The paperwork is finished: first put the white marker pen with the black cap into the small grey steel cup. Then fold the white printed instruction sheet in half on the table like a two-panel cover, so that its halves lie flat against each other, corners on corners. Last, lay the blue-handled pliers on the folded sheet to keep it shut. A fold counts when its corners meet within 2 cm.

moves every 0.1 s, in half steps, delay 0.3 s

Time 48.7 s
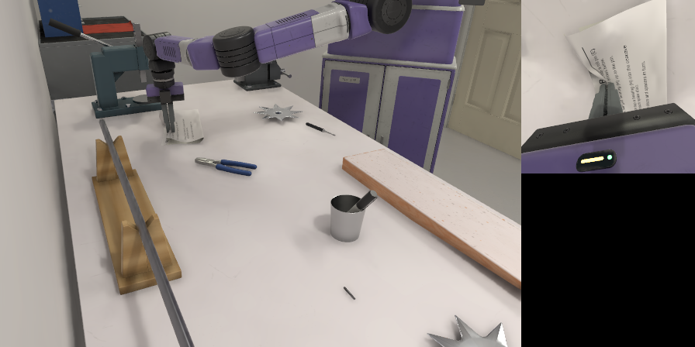C528 R430637576504600501598496517006e488560516

R513508500499500502508
R515508501
R515508501500500500510
R517508502
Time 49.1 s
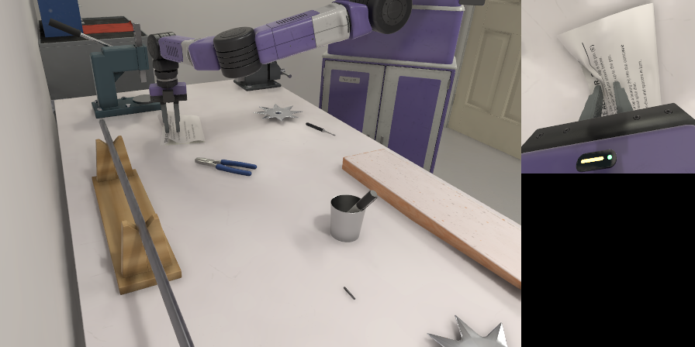C528 R432637576501600500599499517023e489560514

R515508501499500497512
R517506502e502500496
R517506502501500498512e504502493
R518506500e503504495
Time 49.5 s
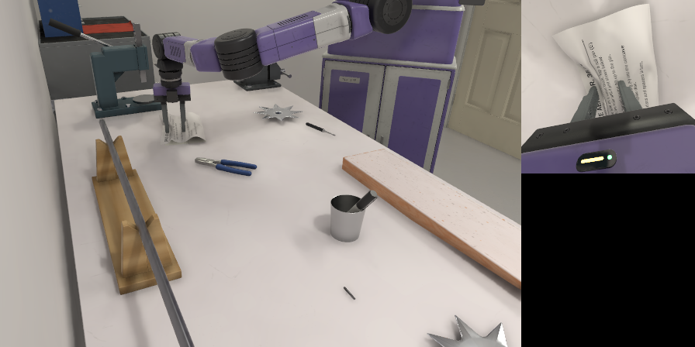C528 R434637576500600500599500517049e489561512

R515506501
R512506502
R509506500
hold
